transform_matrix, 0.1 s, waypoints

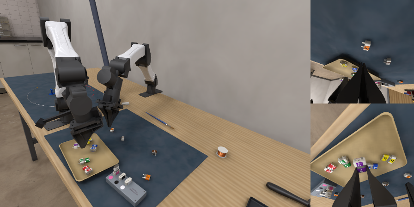R 332 -367 49, 17 23 -96, -85 52 -3, 18. L 287 -221 46, 26 -48 -84, 87 49 -1, 2. Camera 813 -586 439, -57 71 -41, 76 65 8
right matrix: -0.489 -0.855 0.172 0.332 -0.822 0.518 0.235 -0.367 -0.290 -0.027 -0.957 0.049; gripper: 0.018
left matrix: -0.420 0.871 0.255 0.287 0.729 0.491 -0.476 -0.221 -0.540 -0.014 -0.841 0.046; gripper: 0.002

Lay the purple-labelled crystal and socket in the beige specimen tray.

right matrix: -0.482 -0.859 0.174 0.330 -0.825 0.512 0.238 -0.371 -0.294 -0.028 -0.956 0.023; gripper: 0.008
left matrix: -0.422 0.870 0.253 0.287 0.726 0.492 -0.481 -0.221 -0.543 -0.020 -0.839 0.046
